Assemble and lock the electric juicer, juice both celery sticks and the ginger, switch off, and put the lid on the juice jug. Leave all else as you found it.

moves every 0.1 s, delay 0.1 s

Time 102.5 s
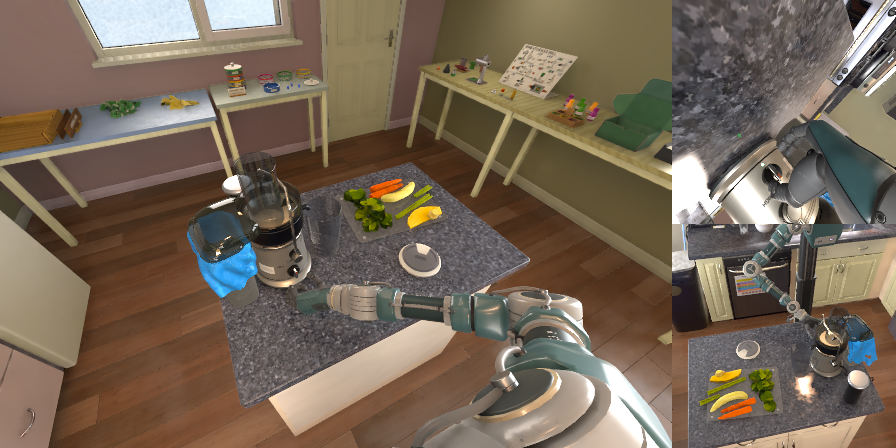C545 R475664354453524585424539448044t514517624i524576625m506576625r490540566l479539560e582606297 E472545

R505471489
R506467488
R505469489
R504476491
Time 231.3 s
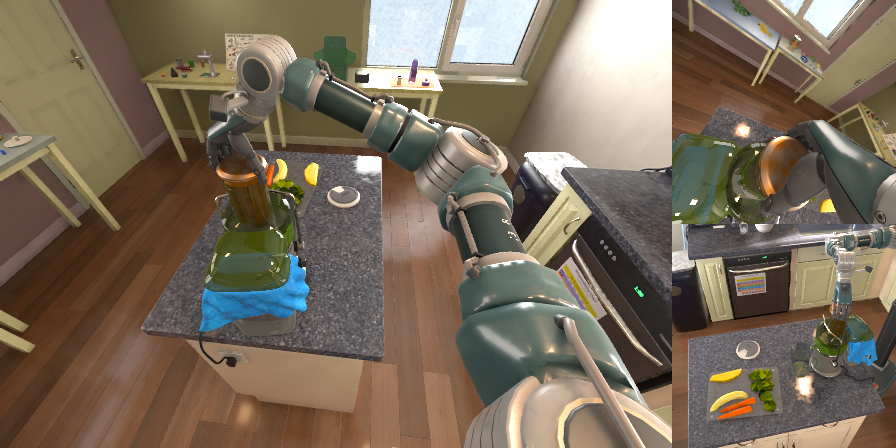C545 R449579366502600497407503536084t515493624i522593625m504590624r487592621l472599605e543557334 E472545

hold
hold
hold
hold
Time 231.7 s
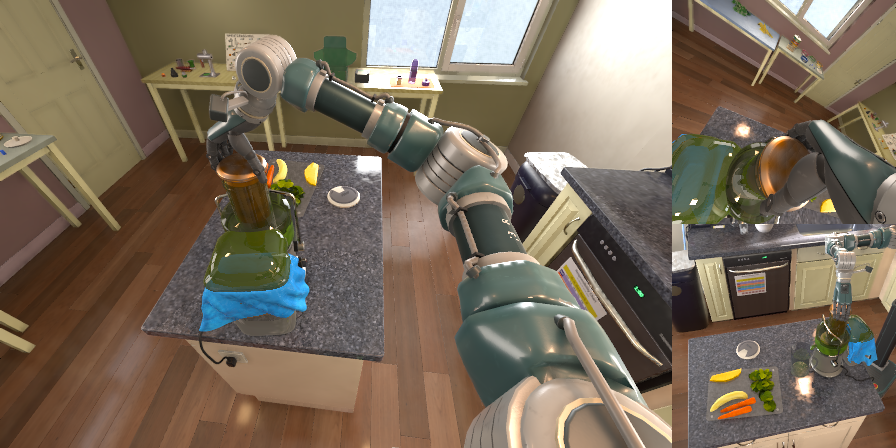C545 R449579366502600497407503536084t515493624i522593625m504590624r487592621l472599605e543557334 E472545

R500505499
R500503499
R499501499
R499500499
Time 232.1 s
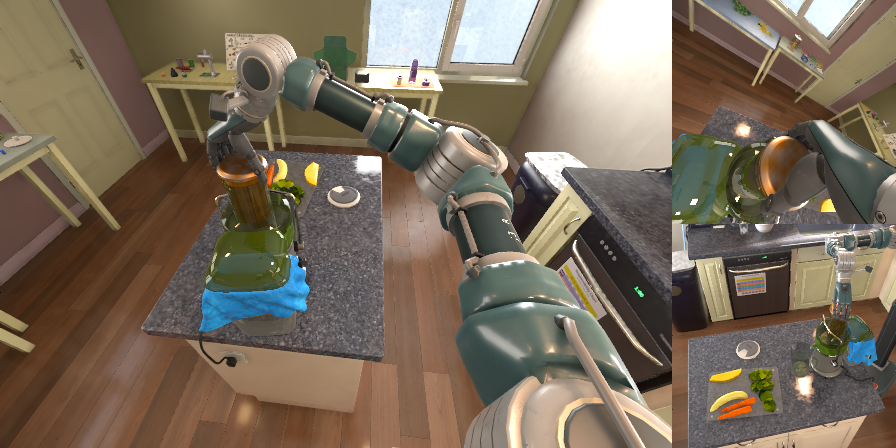C545 R449579366502600497407503536084t515493624i522593625m504591624r487592621l472599605e544556334 E472545

hold
hold
hold
hold
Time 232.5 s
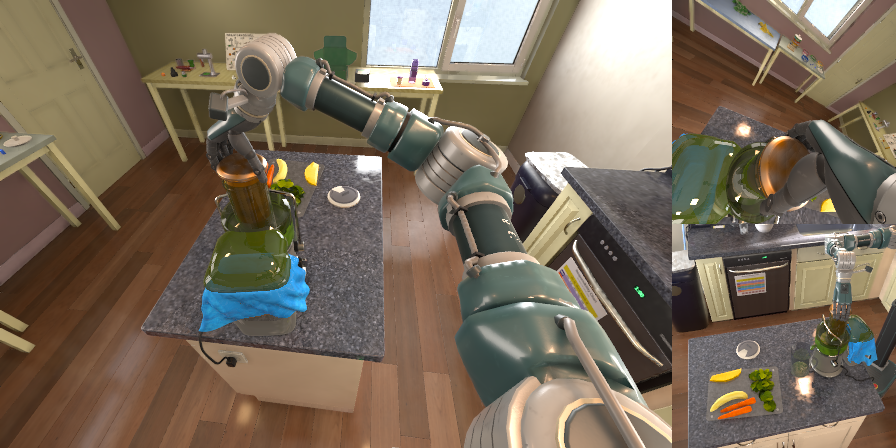C545 R449579366502600497407503536084t515493624i522593625m504591624r487592621l472599605e544556334 E472545

hold
Rt499533502i499484501m501494500r501495500
Rt500505501i500497500m500499500r500499500
Rt500499499i500501500m500501500r500501500l500501500
